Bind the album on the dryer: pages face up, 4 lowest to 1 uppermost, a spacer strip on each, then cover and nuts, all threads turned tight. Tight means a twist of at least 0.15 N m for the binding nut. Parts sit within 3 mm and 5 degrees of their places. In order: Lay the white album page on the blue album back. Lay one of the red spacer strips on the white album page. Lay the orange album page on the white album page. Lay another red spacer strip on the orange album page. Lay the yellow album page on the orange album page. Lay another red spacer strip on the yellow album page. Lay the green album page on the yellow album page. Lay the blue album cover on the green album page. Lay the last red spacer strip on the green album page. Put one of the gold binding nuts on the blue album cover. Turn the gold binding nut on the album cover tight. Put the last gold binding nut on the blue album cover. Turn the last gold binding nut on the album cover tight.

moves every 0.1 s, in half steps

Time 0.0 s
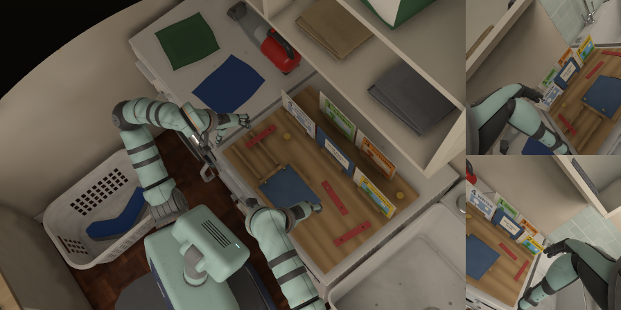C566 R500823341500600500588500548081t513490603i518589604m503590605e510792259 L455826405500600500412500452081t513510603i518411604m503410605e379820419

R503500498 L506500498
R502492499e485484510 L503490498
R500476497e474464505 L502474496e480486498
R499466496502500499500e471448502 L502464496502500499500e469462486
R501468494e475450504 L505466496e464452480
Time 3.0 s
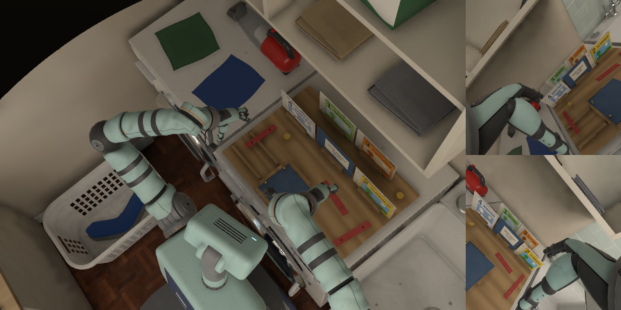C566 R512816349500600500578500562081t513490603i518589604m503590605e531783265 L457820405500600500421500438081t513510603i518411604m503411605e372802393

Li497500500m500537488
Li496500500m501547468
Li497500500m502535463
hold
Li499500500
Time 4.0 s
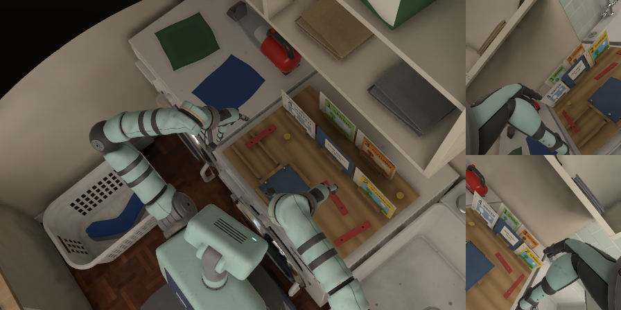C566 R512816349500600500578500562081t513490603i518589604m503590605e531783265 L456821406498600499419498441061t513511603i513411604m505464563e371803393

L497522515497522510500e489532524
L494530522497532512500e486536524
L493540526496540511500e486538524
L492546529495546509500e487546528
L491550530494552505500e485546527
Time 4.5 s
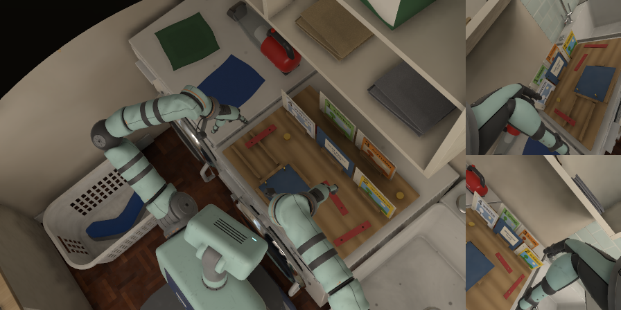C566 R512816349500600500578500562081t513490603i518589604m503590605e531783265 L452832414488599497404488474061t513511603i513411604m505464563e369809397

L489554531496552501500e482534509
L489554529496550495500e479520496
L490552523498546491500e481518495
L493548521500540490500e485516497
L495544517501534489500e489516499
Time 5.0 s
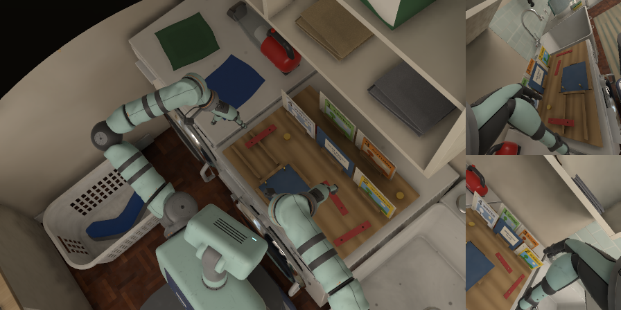C566 R511816349500600500578500562081t513490603i518589604m503590605e531783265 L449847422495600499402495518061t513511603i513411604m505464563e366816400

L498536514501526489500e490514500
L501524507501518492500e494508499
L500514500502510496500e496504498
R501500494 L500504497
hold
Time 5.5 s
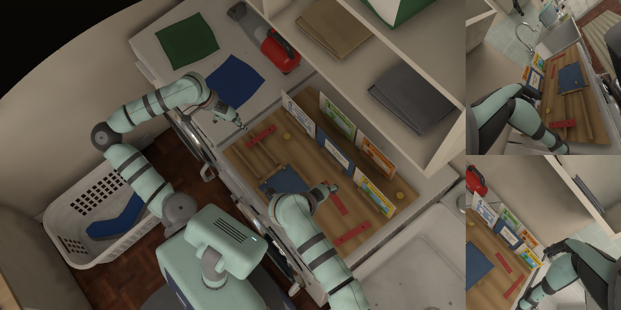C566 R512816349500600500578500562081t513490603i518589604m503590605e531783265 L449851424500600500404500529061t513511603i513411604m505464563e365818400

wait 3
L502500496
L502500493
L504498492
hold
hold
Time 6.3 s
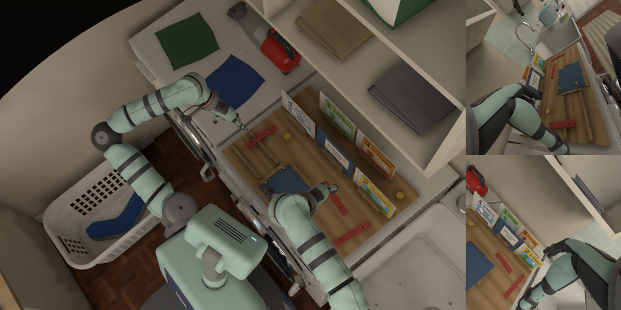C566 R512816349500600500578500562081t513490603i518589604m503590605e531783265 L450851423500600500404500529061t513511603i513411604m505464563e365818400

L500502497
L498510501500502500500
L495522509500504500500t500497501i500503501
L490540523500508500500t500492501i500508501
L486558534500510500500t500490498i500511496
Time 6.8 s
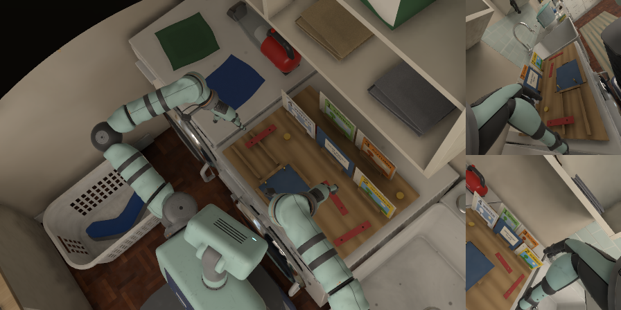C566 R512816349500600500578500562081t513490603i518589604m503590605e531783265 L448856426500600500405500533056t513508604i513415605m505464563e365819400

L482574542501512502500t500489492i500512490
L479582547501514502500t500489488i500511487
L481576543501514502500t500490489i500510491e515524526
L484564535503512500500t501488493i501510496e515528526
L490544523503508500500t501490497i501506499e512520519
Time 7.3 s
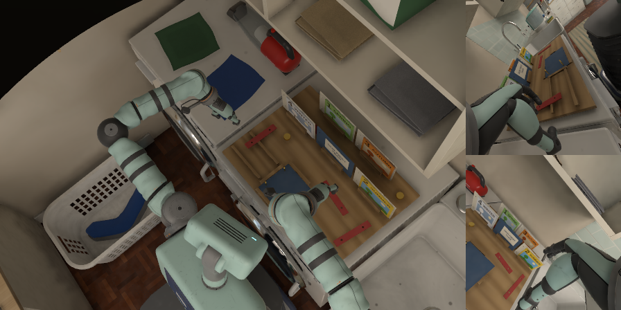C566 R512816349500600500578500562081t513490603i518589604m503590605e531783265 L443877439500600500410500544028t513489592i513434592m505464563e368823405

L493526511501504502500t500498499i500501499m500500499
L497510502t500499499i500502499
Lt500498500i500503500
hold
Lt500499500i500501500
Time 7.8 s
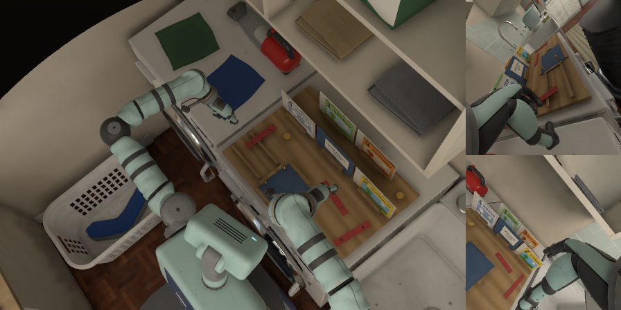C566 R512816349500600500578500562081t513490603i518589604m503590605e531783265 L442880441500600500411499546019t514483591i514439592m505464562e369824406

Lt500498499i500503499
Li500501500m500500501
Li500502500m500500501
R506506501503500500500 Li500499500
R515520513510502503500 Li500499500
R529538528519502505500
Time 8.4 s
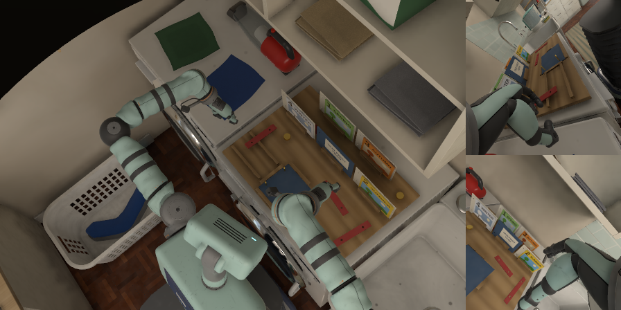C566 R514819352499600505579498561081t513490603i518589604m503590605e533784266 L442880441500600500411499546017t514482590i514440591m505464563e369824406

R536554540530502509500e543550542
R537568547538502516500e559570543
R533576548546500523500e563584535
R522574541552498530500e561594523
R508570529552496538500e555600515
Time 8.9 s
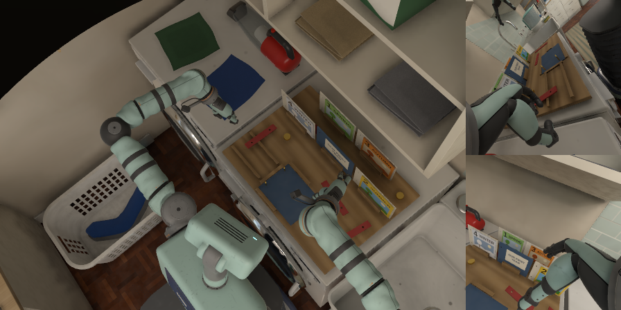C566 R521837367479588543580491559081t513490603i518589604m503590605e551806267 L442880441499600500411499546017t514482590i514440591m505464563e369824406

R496558514549496540500e549602507
R487546500543494542500e535596503
R484536492538492539500e524580501
R485526487528494532500
R487516487517496522500
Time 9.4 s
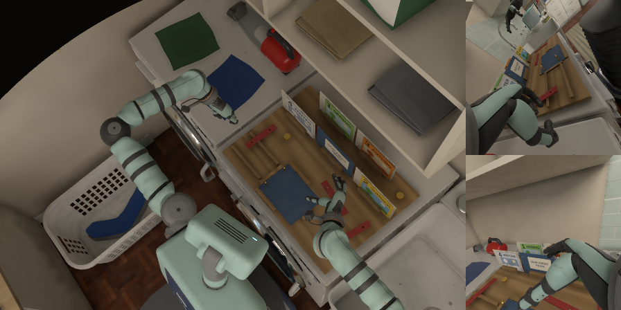C566 R516846367451557566579498561081t513490603i518589604m503590605e561830259 L442880441499600500411499546017t514482590i514440591m505464563e369824406

R493508491510496513500
hold
hold
hold
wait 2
R504500492
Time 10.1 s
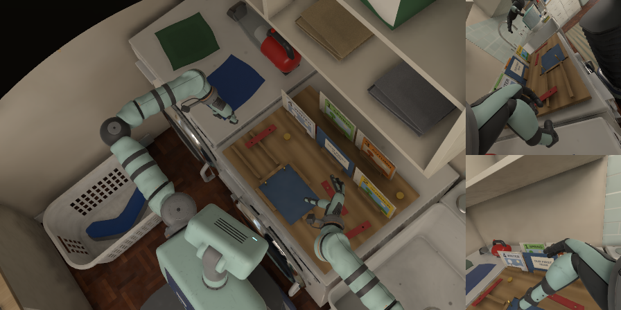C566 R516846367448553567579499562081t513490603i518589604m503590605e561833258 L442880441499600500411499546017t514482590i514440591m505464563e369824406

hold
hold
R502502496
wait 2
R501502504
R500504516
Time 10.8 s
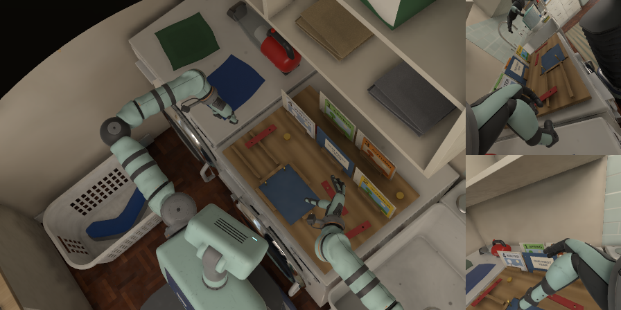C566 R516847367448553567579499562081t513490603i518589604m503590605e561833258 L442880441499600500411499546017t514482590i514440591m505464563e369824406

R498510537t500506501i500494501m500494500
R498516562t500511501i500489501m500488500
R497522584t500511501i500488501m500488500
R495524598t500512500i500489500m500488500
R495524603t500511500i500489500m500488500
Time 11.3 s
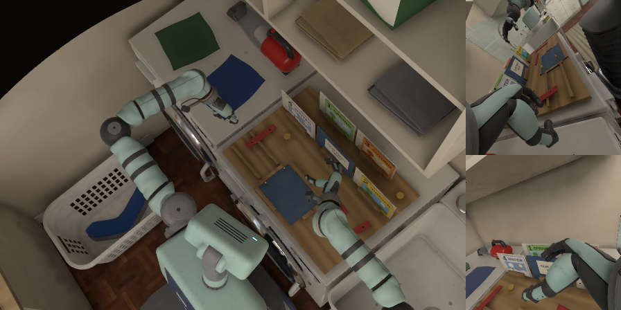C566 R515851387448553567578499562061t513502605i518575606m503576605e560837277 L442880441499600500411499546017t514482590i514440591m505464563e369824406

R495526603t500512500i500490500m500488500
R494526606t500512500i500489500m500488500
R494526606t500511500i500488500m500488500
R495524601503502500500t500509500i500494500m500495500
R496524592t500503500i500495500m500495500
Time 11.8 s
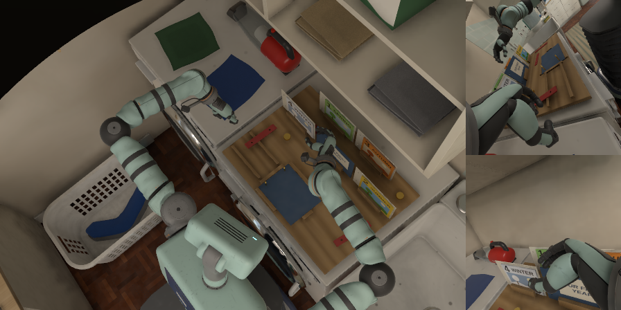C566 R513858417448553567578499562028t513519605i518559606m504559605e549843301 L442880441499600500411499546017t514482590i514440591m505464563e369824406

R495520575t500503500
R498514555t500504499i500495499m500497499
R499508534t501513496i500490497m500495498
R500504516t500501500i500500499m499500500
R501502504i500503501m500501501
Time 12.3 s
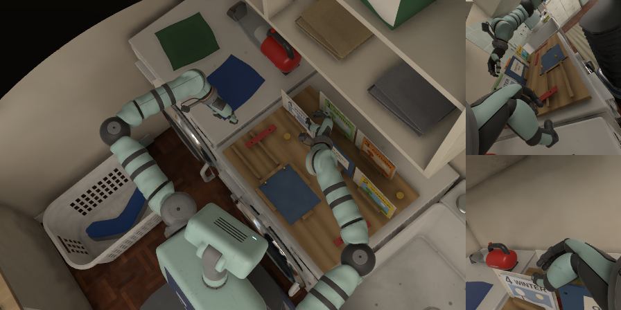C566 R513862431448553567579499562013t513527603i518551604m503554604e539845313 L442880441499600500411499546017t514482590i514440591m505464563e369824406

R500500500
hold
hold
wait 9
R498500494
R497500492
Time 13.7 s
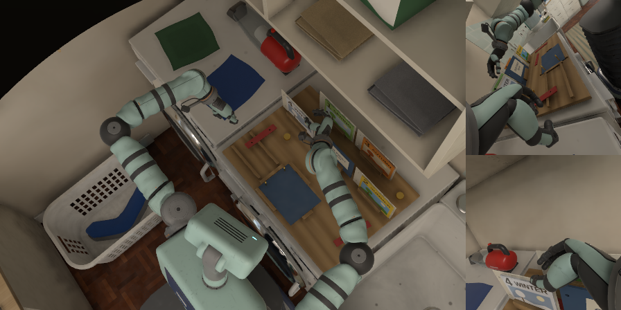C566 R513862432448553567579499561021t513522604i518556606m504556605e539845313 L442880441500600500411499546017t514482590i514440591m505464563e369824406

hold
hold
R501502494
R501510494
R498518494
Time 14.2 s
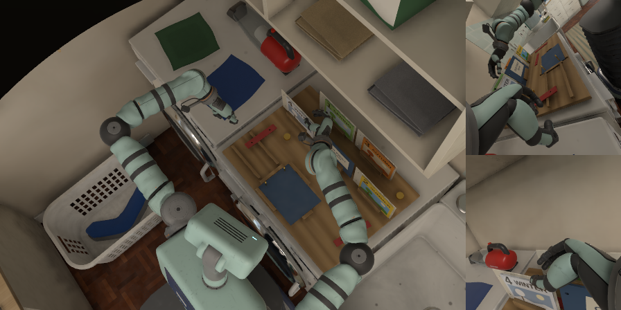C566 R513863432448553567579499561021t513522604i518556606m504556605e539846313 L442880441500600500411499546017t514482590i514440591m505464563e369824406

R498526494
R501532494
R501532494
R499530496t500503500i500496500m500497500
R499520496t500506500i500494500m500495500
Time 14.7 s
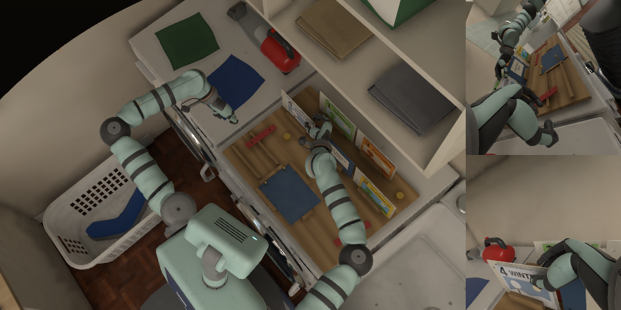C566 R513871432448553567579499562019t513524605i518554606m504555606e539851313 L442880441499600500411499546017t514482590i514440591m505464563e369824406

R499510493i500494500m500494500
R499504493t500505500i500494500m500494500
Rt500505500i500494500m500494500
Rt500504500i500493500m500494500
Rt500505500i500493500m500494500
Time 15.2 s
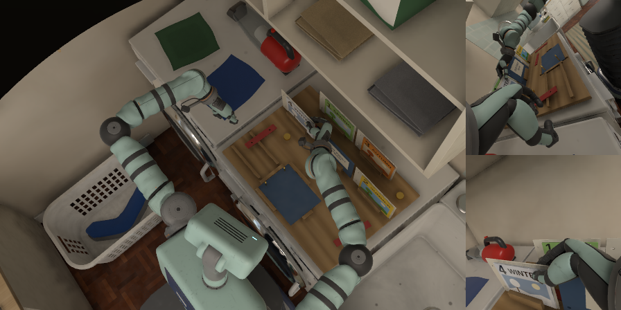C566 R513872432448553567579499561004t513530605i518546606m503546606e539851313 L442880441500600500411499546017t514482590i514440591m505464563e369824406

Rt500505498i500495498m500498499
Rt502517493i499490495m500496497
Rt503527487i498484492m500493495
Rt504529485i498482490m501491494
R498492494i498481490m501490495
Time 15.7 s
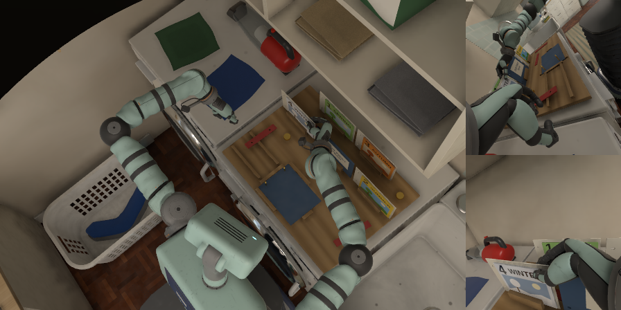C566 R513872432448553567579499561000t513532604i518545605m504545605e539851313 L442880441499600500411499546017t514482590i514440591m505464563e369824406

R498484494
R501472494
R499460493
R495454491497500502500
R493456488492500509500
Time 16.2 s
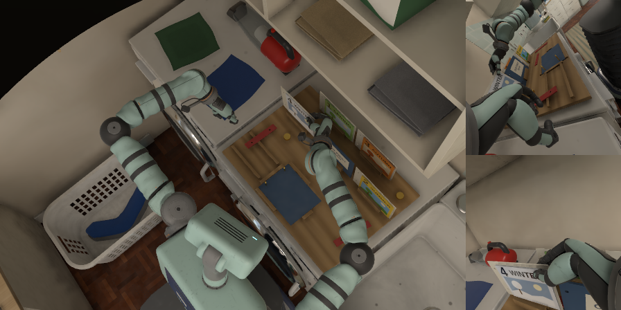C566 R512862431448553566579501561000t513532604i517545605m504545605e539845313 L442880441499600500411499546017t514482590i514440591m505464563e369824406

R491464482486500518500
R486474476480500526500
R481482472475500533500
R478488469470500536500
R478492466470500536500
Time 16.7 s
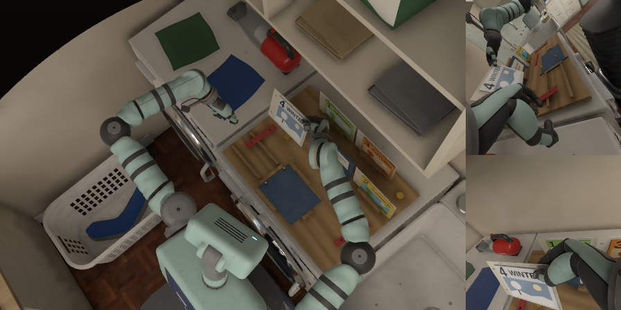C566 R507856425433550555574537557000t513532604i517545605m504545605e539838313 L442880441499600500411499546017t514482590i514440591m505464563e369824406

R480498462470500536500
R484504457468502538500
R486508453468502538500
R487512451471500538500
R487516451471500538500
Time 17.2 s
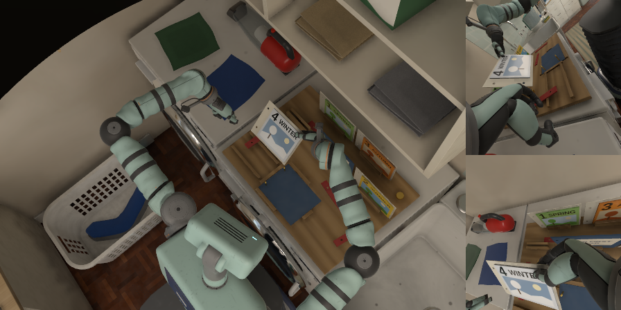C566 R502857414418538543555574540000t513532604i517545605m504545605e541838310 L442880441500600500411499546017t514482590i514440591m505464563e369824406

R489518447470500536500
R492518445470500536500
R502524438472500535500
R516528429473500534500
R531532420475500530500
